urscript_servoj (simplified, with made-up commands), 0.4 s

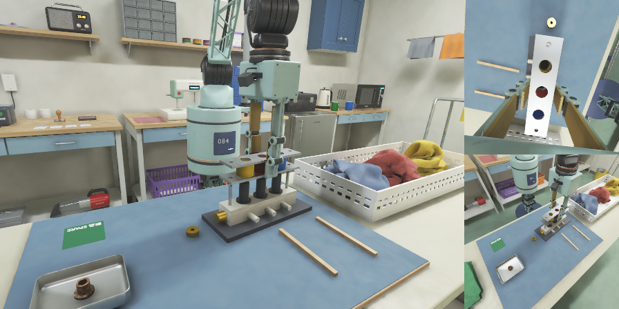R joints 17 41 105 0 35 -112, 757 -223 153, 0 0 -100, -100 -9 0, 51. Torso joints 161. Base. Camera 1240 -587 354, -83 47 -29, 49 87 3
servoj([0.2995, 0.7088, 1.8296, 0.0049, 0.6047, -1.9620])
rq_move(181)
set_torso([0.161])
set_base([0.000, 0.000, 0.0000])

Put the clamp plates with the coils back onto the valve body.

servoj([0.2994, 0.7200, 1.8330, 0.0048, 0.5886, -1.9619])
rq_move(195)
